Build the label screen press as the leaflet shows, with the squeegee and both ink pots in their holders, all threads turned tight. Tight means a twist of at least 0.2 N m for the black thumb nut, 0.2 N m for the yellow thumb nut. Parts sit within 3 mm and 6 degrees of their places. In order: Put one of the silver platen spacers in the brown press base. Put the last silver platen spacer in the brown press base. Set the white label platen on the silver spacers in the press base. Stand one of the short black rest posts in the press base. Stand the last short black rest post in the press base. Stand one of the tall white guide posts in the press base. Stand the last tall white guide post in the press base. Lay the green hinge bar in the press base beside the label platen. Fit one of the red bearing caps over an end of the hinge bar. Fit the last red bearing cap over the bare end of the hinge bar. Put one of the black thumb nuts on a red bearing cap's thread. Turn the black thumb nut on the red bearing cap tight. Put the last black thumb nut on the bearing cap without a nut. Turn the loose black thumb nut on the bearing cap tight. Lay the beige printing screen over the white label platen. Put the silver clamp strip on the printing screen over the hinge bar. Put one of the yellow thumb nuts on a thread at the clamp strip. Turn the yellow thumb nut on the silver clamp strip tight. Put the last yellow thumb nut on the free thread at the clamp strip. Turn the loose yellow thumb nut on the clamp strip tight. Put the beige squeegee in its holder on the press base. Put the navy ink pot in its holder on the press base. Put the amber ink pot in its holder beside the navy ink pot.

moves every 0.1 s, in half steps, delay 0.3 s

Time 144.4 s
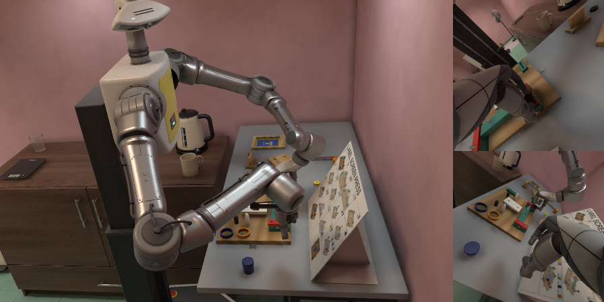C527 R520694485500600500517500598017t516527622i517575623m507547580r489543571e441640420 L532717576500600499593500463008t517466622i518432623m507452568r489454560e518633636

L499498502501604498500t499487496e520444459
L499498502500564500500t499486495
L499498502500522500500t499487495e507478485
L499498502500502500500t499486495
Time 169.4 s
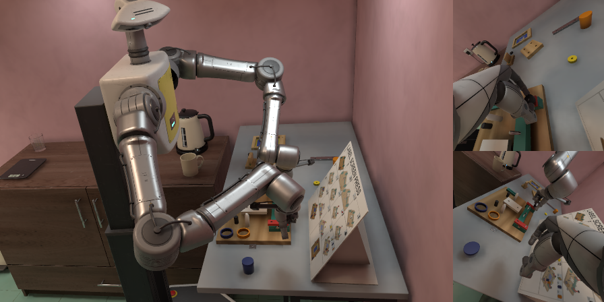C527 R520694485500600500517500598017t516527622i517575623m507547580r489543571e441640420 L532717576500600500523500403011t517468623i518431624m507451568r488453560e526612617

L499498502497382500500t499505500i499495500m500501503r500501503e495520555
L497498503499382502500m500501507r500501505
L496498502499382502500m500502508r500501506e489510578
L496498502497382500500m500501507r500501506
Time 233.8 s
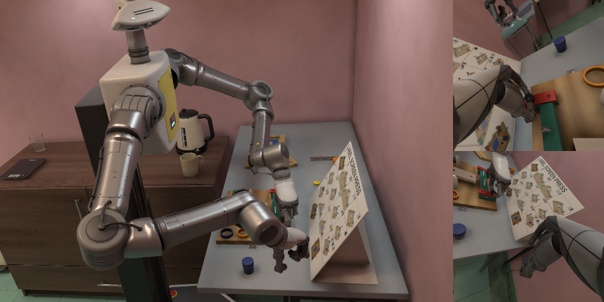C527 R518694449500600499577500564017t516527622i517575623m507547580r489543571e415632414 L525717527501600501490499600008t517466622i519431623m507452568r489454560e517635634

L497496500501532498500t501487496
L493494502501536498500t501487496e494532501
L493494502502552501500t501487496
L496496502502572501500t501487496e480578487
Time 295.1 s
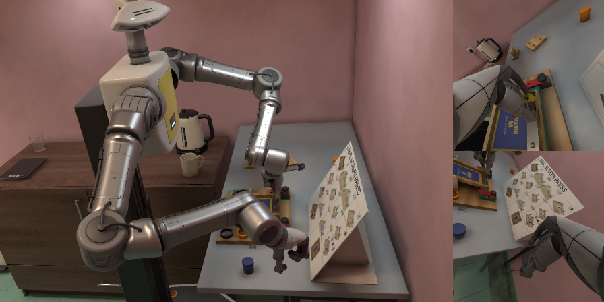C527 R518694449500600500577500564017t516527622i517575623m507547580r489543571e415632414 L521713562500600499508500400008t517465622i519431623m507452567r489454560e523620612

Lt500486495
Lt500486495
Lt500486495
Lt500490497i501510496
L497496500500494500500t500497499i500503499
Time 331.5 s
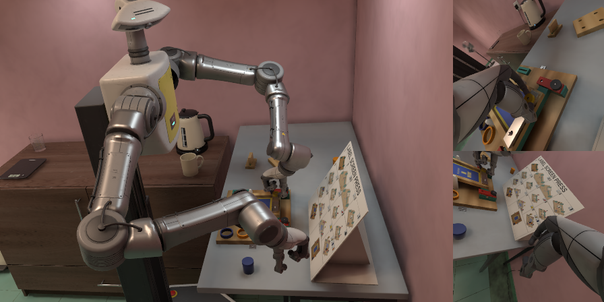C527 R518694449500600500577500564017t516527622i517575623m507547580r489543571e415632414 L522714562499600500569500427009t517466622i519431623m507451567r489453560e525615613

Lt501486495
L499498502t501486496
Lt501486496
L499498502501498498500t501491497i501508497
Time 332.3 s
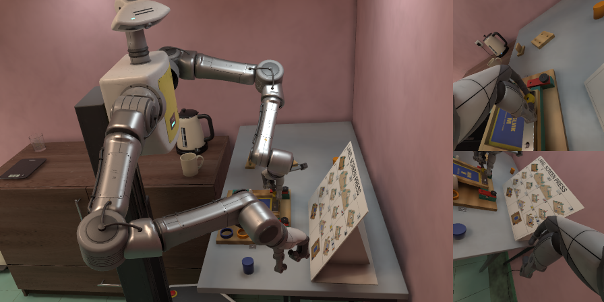C527 R518694449500600500577500564017t516527622i517575623m507547580r489543571e415632414 L521714562499600501527501404009t517467622i519431623m507451567r489453560e525612605

L500494503500404500500i500499499e502516542
L500498503500402500500t500503500i500497500
L500498503500402500500i500497500e500514564
L499498504499402502500t500503500m500501503r500501502
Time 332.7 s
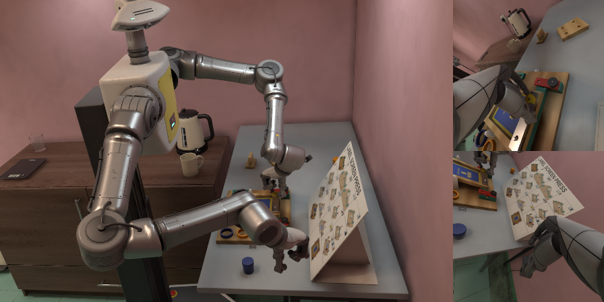C527 R518694449500600500577500564017t516527622i517575623m507547580r489543571e415632414 L521712562500600500569500427012t517468622i519429623m507451567r489453560e525613610

L499498504497402500500i499499500m500502507r500502506e496504582
L499498504498402499500m500502508r500503507
L497500503498402499500t500501500m500501508r500502507e490498582
L496502505497404500500r500501505
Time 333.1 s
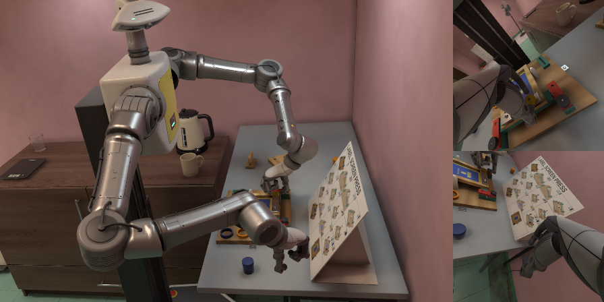C527 R518694449500600500577500564017t516527622i517575623m507547580r489543571e415632414 L522712562500600501600500492016t516471622i518426623m507452569r489454561e525616624

L498506506497404500500m500500504e487484574
L496506505497420500500r500500502
L497502503497458500500
hold
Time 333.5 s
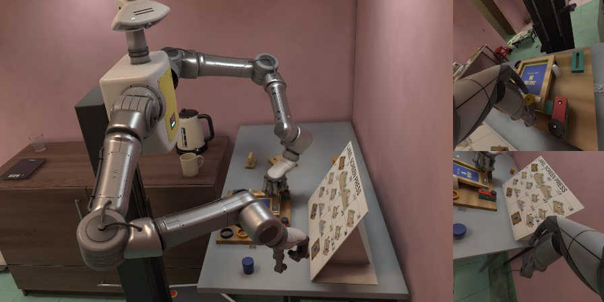C527 R518694449500600500577500564017t516527622i517575623m507547580r489543571e415632414 L522713563500600501579499561016t516472622i518426623m507453578r489457570e523614642

L497498500498498499500
Li500500501
hold
L497500503t500498500i500502500
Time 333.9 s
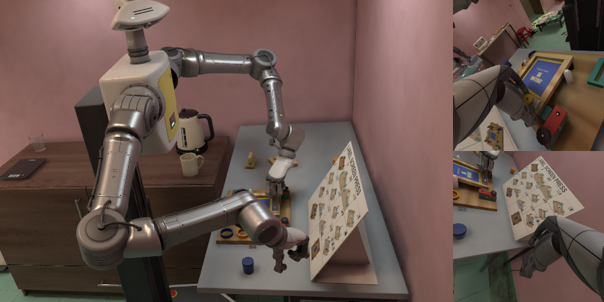C527 R518694449500600500577500564017t516527622i517575623m507547580r489543571e415632414 L522714563499600500560500580016t516472622i518426623m507453580r489457571e522611649

Lt501496500i501505500
hold
Lt500496500i500505500
Lt500498500i500502499
Lt501488497i502512495m500500498r500500498
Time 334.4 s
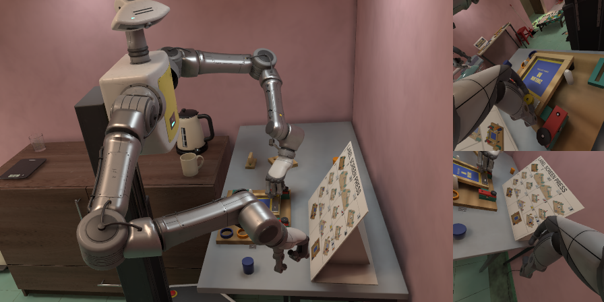C527 R518694449500600500577500564017t516527622i517575623m507547580r489543571e415632414 L522713563500600500559500580014t516471622i518428623m507453580r489457571e522611649

Lt502478492i504521489m500500496r500500497
Lt502474489i505525486r500500497
L499498502500508500500t502476490i505523488m500500496r500500497
L499498502500528500500t502478492i504521490m500500497r500500497
L499496502500546500500t502478492m500500497r500500497
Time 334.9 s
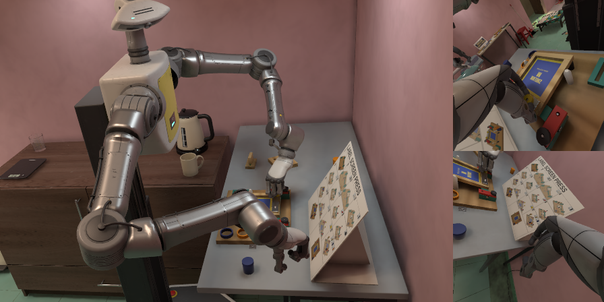C527 R518694449500600500577500564017t516527622i517575623m507547580r489543571e415632414 L522714563500600500559500580008t517467621i518432622m507453577r489457569e522611649

L500496500500552500500t502476491i505523489m500500497r500499497e507518459
L500496500498554499500t502475490i503524487m500500497r500499497
L500496500500552497500t502475490i504524487m500500497r500499497
L498496499501552498500t502475490m500499497r500499497e510506446
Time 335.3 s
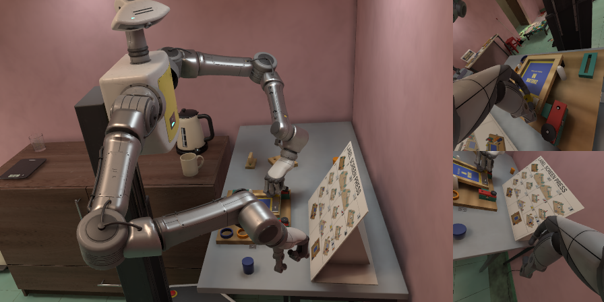C527 R518694449500600499577500564017t516527622i517575623m507547580r489543571e415632414 L522714563500600500577500564006t517466621i520433623m507453573r489456565e522614646

L498496499503554500500t502475489
L498498499502554501500t502475489m500499498r500499499
L498498499500554500500t502475489m500499499r500499499e504502447
L497496497501554498500t502475490
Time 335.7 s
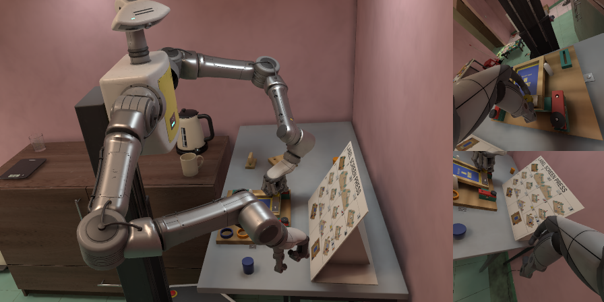C527 R518694449500600499577500564017t516527622i517575623m507547580r489543571e415632414 L522714563500600500595500530006t517465622i520433623m507453569r489455561e524616638

L497496497501554498500t502475490
L495496496500554500500t502475490e503498446
L495498496500554500500t502475490
L494498495501554498500t502475489
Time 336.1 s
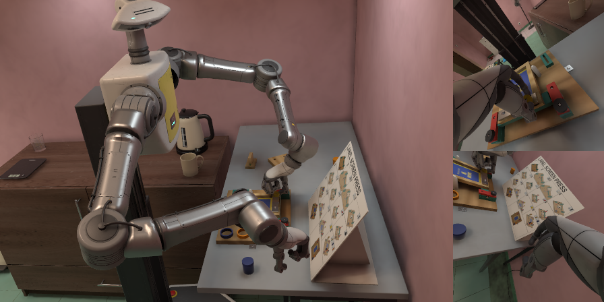C527 R518694449500600499577500564017t516527622i517575623m507547580r489543571e415632414 L522714563500600500600500491006t517465621i520433623m507452568r489454560e525616628

L494496495501556498500t502476490
L496498499500494500500t502477490
Lt502479491
Lt502477491i503522488
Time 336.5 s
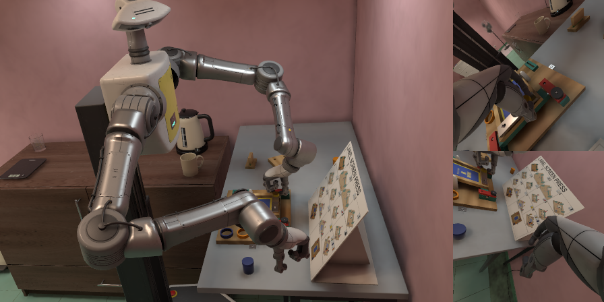C527 R519694449500600499577501564017t516527622i517575623m507547580r489543571e415632414 L523714564500600500589500454002t518463621i521437622m507452568r489454560e525616619

L491494492t502479491
Lt502478491
Lt502478490
Lt501482492i503516490
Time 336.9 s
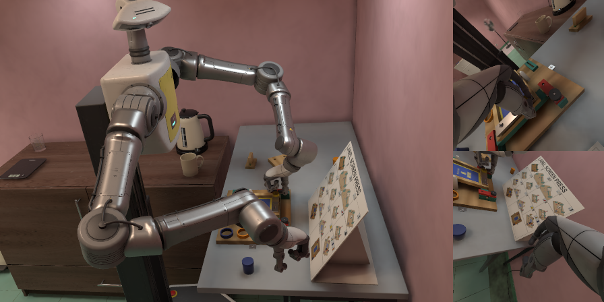C527 R519694450500600499577501564017t516527622i517575623m507547580r489543571e415632414 L523714565500600500592500461000t518458620i520441621m507452568r489454560e525617620

Lt500493498i501507497
L490494490t500501500i500501500e500494490
Li499500500
L492496491500498500500t500500499i500500499
L490496487500494500500i500500499
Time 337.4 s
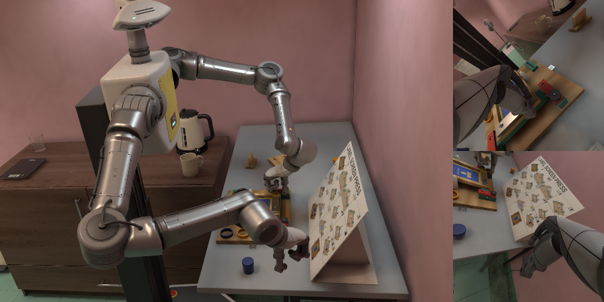C527 R519694449500600499577501564017t516527622i517575623m507547580r489543571e415632414 L523714565500600500592500461000t518459621i520440622m507452568r489454560e525617620

L488492480499486502500t500501499i500498499
L486488476497460500500t499506500i499492500m500501503r500501503
L484486475498434499500t498512501i497487501m500501506r500501506e499500540
L486488476498420499500t498513501i497486501m500500506r500501506e498498550
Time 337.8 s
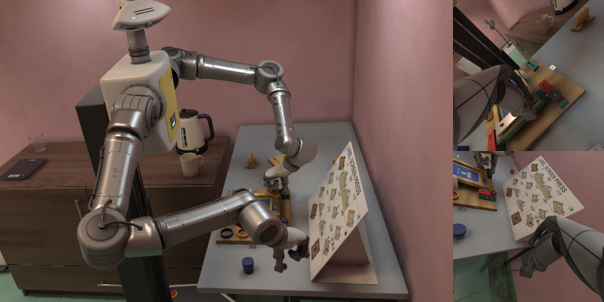C527 R519694449500600499577501564017t516527622i517575623m507547580r489543571e415632414 L523714565500600501593500464000t518462621i520439622m507452568r489454560e525616620

L492496488500420500500t499510501i497491501m500500507r500501506e495500560
L497502503499446502500t500502501i499499501m500500506r500501505
L501500508499478502500t500497500i500503500r500501504
Lm499500502
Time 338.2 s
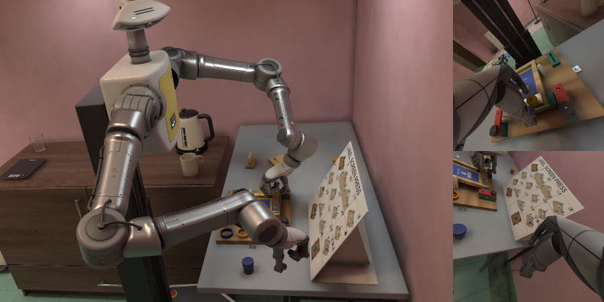C527 R518694449500600500577500564017t516527622i517575623m507547580r489543571e415631414 L521712560501600500599499512020t516474622i518424623m507452574r489455566e525616628

Li500502500
Lm500500501
L499498502500496500500
L502498507500490500500
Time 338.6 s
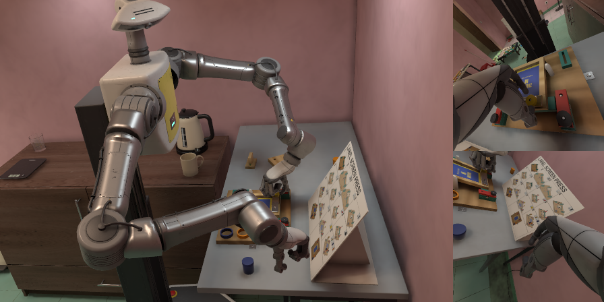C527 R519694449500600499577500564017t516527622i517575623m507547580r489543571e415632414 L521713561500600500596500528018t516473622i517426623m507453579r489456571e524616634

L501500511498486499500
L501504511498486499500
L501502508
hold
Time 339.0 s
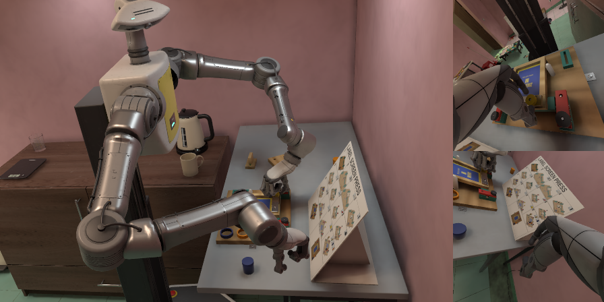C527 R518694449500600500577500564017t516527622i517575623m507547580r489543571e415632414 L522713562500600500594500533017t516473622i517426624m507453580r489456571e524616636

hold
hold
hold
hold
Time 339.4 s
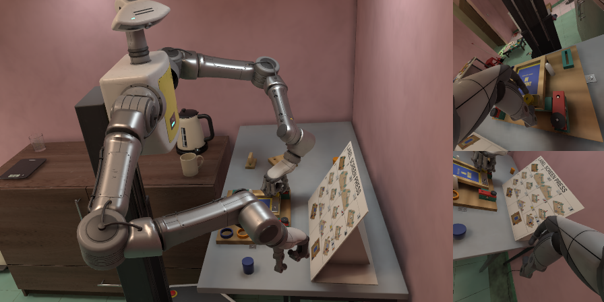C527 R518694449500600500577500564017t516527622i517575623m507547580r489543571e415632414 L522713563500600499593500537017t516473622i517426624m507453580r489456571e524616638

hold
L499498504
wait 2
L497498500
L496498499503500500500
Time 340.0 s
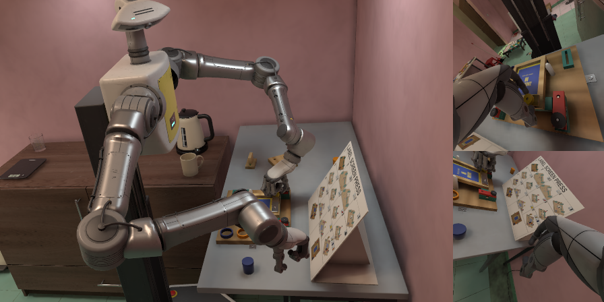C527 R518694449500600500577500564017t516527622i517575623m507547580r489543571e415632414 L522713563500600499593500537017t516473622i517426624m507453580r489456571e523616639

hold
L497500500
hold
hold
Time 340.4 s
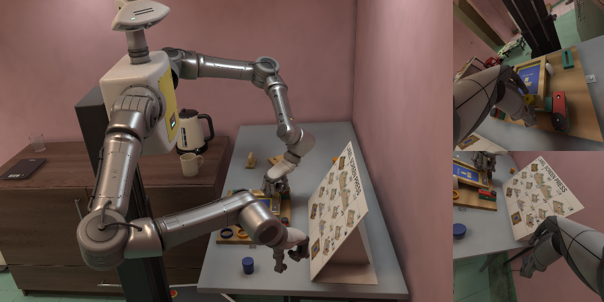C527 R518694449500600500577500564017t516527622i517575623m507547580r489543571e415632414 L522713563500600501593500537017t516473622i517426624m507453580r489456571e524616638

Lt500499500i500502500
Lt501496500i501505500
hold
Lt501496500i501505500
Lt501496500i499500500
Lt501496501i500499500
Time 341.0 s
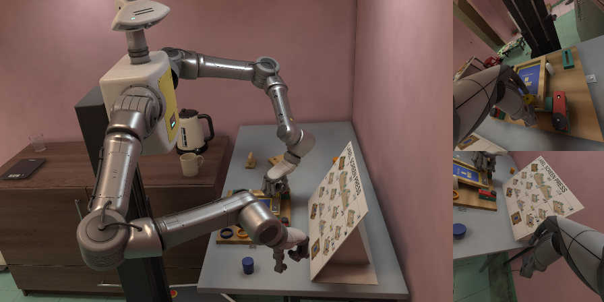C527 R518694449500600500577500564017t516527622i517575623m507547580r489543571e415632414 L522713562500600501593500537015t516471622i518428624m507453580r489456571e524616638

Lt500496499i501506498
Lt501486495i503518492m500500497r500500498
Lt502477490i505526486r500500497
Lt502475489i505526485m500500496r500500497
L499498502500504500500t503473489i506526485m500500497r500500497
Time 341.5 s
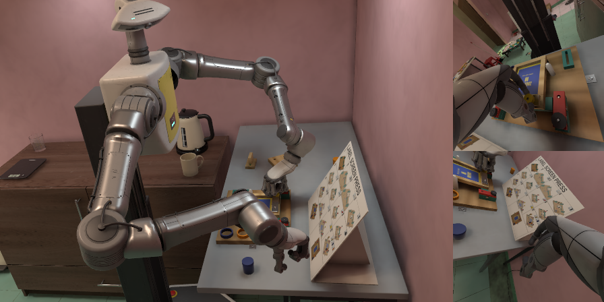C527 R518694449500600500577500564017t516527622i517575623m507547580r489543571e415632414 L522713562500600501593500537009t517467622i518430624m507453580r489456571e524616638

L499496502500522500500t502473489m500500497r500500497
L497496503500544500500t502473489m500500497r500500497e506502454
L497498500499556502500t502473488m500500497r500499497
L497498500499556502500t502473488m500500497r500499497
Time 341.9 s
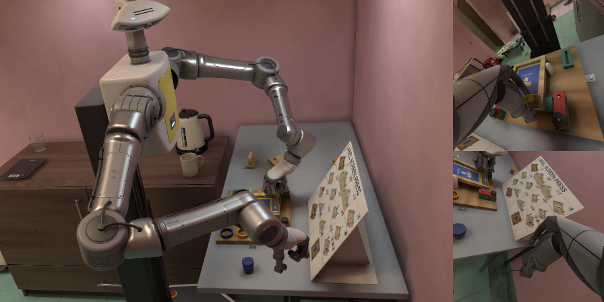C527 R518694449500600500577500564017t516527622i517575623m507547580r489543571e415632414 L522714562500600501594499534008t517466622i518432623m507453575r489456567e524616637

L496498499500556500500t502473488m500500497r500499497e504500444
L496496502501558498500t502474489m500500497
L496496502500558500500t502474489m500499497r500499498
L497496500500552500500t502474489
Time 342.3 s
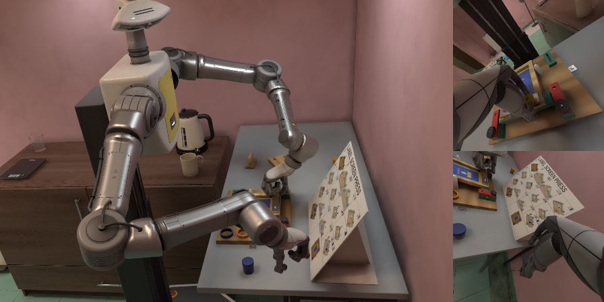C527 R518694449500600500577500564017t516527622i517575623m507547580r489543571e415632414 L522714562500600500600500496007t517466622i518432623m507452571r489455563e525617628

L497496500501534498500t502474489r500499499
L496498499501514498500t502474489i506527485
Lt502475489
Lt502475489
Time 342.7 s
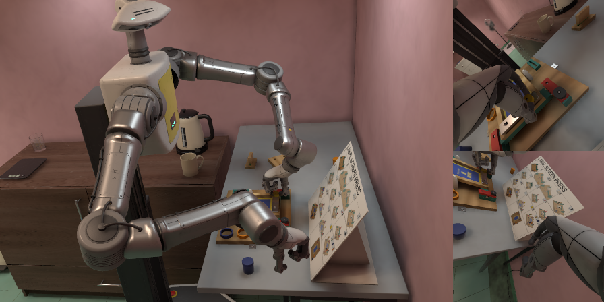C527 R519694449500600499577500564017t516527622i517575623m507547580r489543571e415632414 L522713563499600500591501459007t517465622i518432623m507452568r489454560e525617619

Lt501481492i504520490
L495496496t500493498i501507497
Lt500501500i499500500
Li499500500
Lt500501500i500500499
L497496497498494499500i500500499
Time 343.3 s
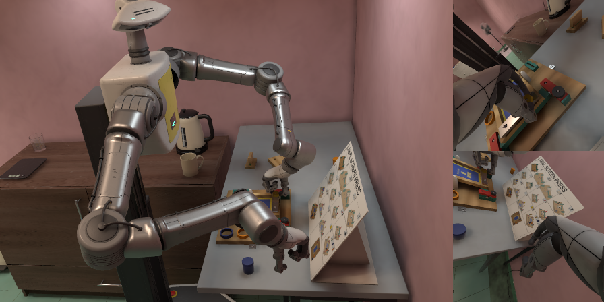C527 R518694449500600499577500564017t516527622i517575623m507547580r489543571e415632414 L522714563500600501590501456008t517466622i518432623m507452568r489454560e525617618

L497496497498486499500t500502499i500498499e502496501
L497498500500470500500t499504500i499496500m500501504r500501503
L497500503500456500500t499505500m500501506r500502506
L499500504500468500500t500503500m500500506r500503507
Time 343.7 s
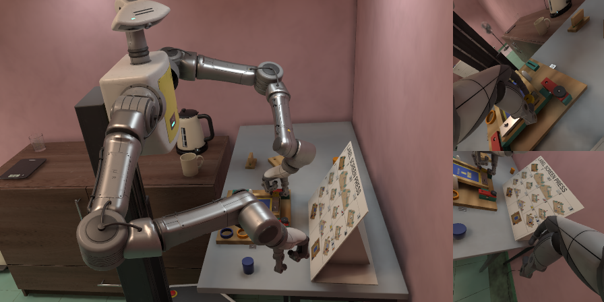C527 R518694449500600500577500564017t516527622i517575623m507547580r489543571e415632414 L522713562500600501591500458012t517468622i518429623m507452568r489454560e525617618

Lt500501500m500500507r500501506
Lm500500506r500500505
L497500500r500500503
Lm500500502r500500502
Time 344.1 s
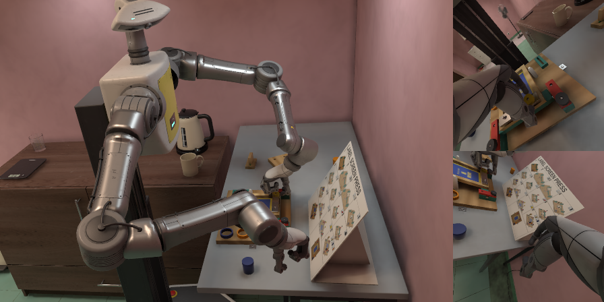C527 R518694449500600500577500564017t516527622i517575623m507547580r489543571e415632414 L522713562500600501598500480018t516473622i517426623m507452574r489457567e525617622

hold
L497498503t500497500i500503500
Lt501495500i501505500
hold
Lt501496500i501505500
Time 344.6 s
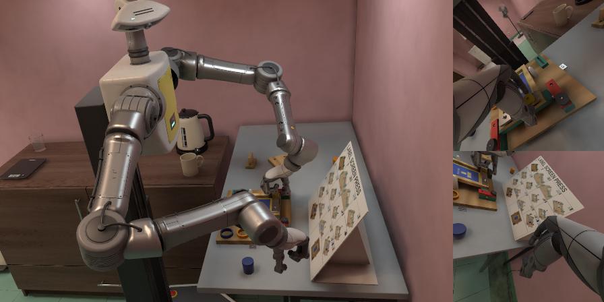C527 R518694449500600500577500564017t516527622i517575623m507547580r489543571e415632414 L522713562500600501598500480017t516473622i517426623m507453580r489456571e525617623

Lt501496500i499500500
Lt500495499i500505498
Lt501485495i503515493m500500497r500500497
Lt502476490i505524487
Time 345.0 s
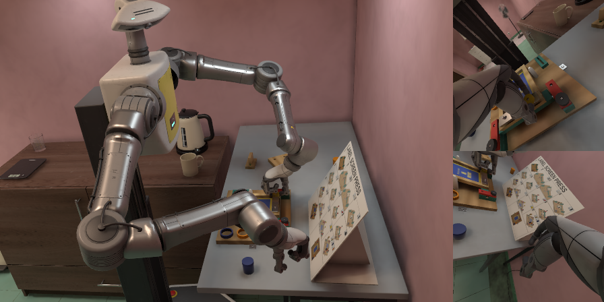C527 R518694449500600500577500564017t516527622i517575623m507547580r489543571e415632414 L522713562500600501598500480010t517468622i518429624m507453580r489456571e525617623

L499498502498512499500t502475489i505525486m500500496r500500497
L499498502498534499500t502474489i505526486m500500497r500500497
L496498502500550500500t502474489m500500497r500500497e501494454
L494496501502556501500t502474489m500500497r500500497
L494496498502544501500t503474489m500500497r500499497
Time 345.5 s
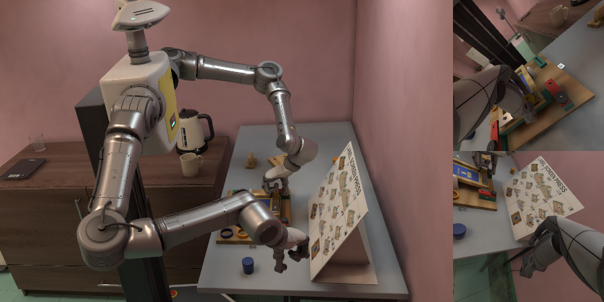C527 R518694449500600500577500564017t516527622i517575623m507547580r489543571e415632414 L522714562500600500596500473008t517466622i518431623m507453576r489456568e525617622

L494498498500522500500t503474489m500500497r500499497
Lt502474489m500500497r500499497
Lt502474489m500500497
L494496498500502500500t503474489m500499497r500499498
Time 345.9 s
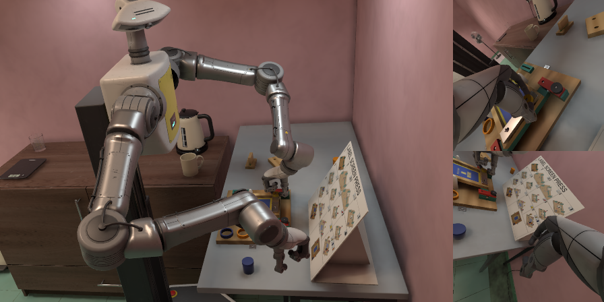C527 R519694449500600500577500564017t516527622i517575623m507547580r489543571e415632414 L522714563500600501582501443007t517466621i519432623m507453572r489456564e525616615

L494496498500512500500t503474489
L494498498500530500500t503474489r500499499
L494496498500542500500t503474489
L496496499500546500500t503474489e498490470
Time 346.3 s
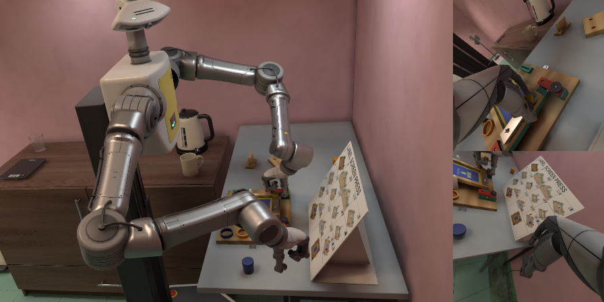C527 R518694449500600499577500564017t516527622i517575623m507547580r489543571e415632414 L522714563500600501581500442007t517466621i519432623m507452568r489454561e525616614

L494498501500536500500t503474489
L494498501500518500500t503474489
Lt503474489
Lt503474489
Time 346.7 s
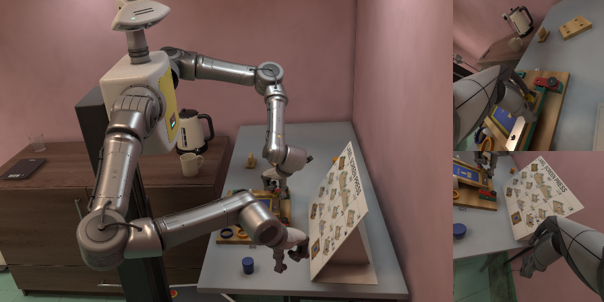C527 R518694449500600500577500564017t516527622i517575623m507547580r489543571e415632414 L522713562500600500562501421008t517466622i519432623m507452568r489454560e525615610

Lt503474489
L494498501500514500500t503474489
L494498501500532500500t503474489
L494498501500542500500t503474489
L494498501500546500500t503474489
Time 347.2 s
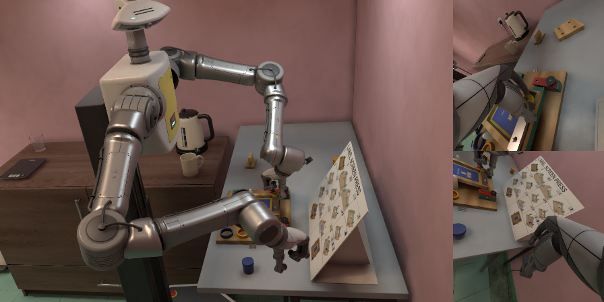C527 R518694449500600500577500564017t516527622i517575623m507547580r489543571e415632414 L522714562500600500559500419008t517466622i519432623m507452568r489454560e525614609

L494498501500538500500t503474489
L494498501500520500500t503474489e499492482
Lt503474488
Lt503474488
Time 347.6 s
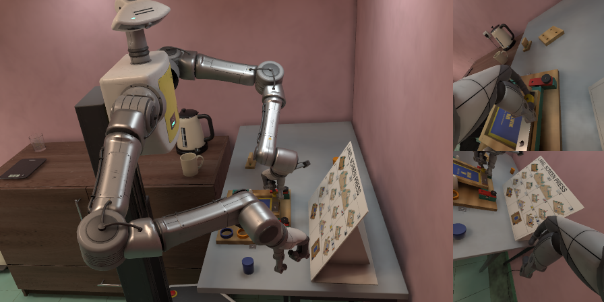C527 R518694449500600500577500564017t516527622i517575623m507547580r489543571e415632414 L522714562500600500535500406008t517466622i519432623m507452568r489454560e525613607

Lt503474488
Lt501486495i502514494
L496496502t500500501i500501500
L496494502t500501500i501500500
Li501500500
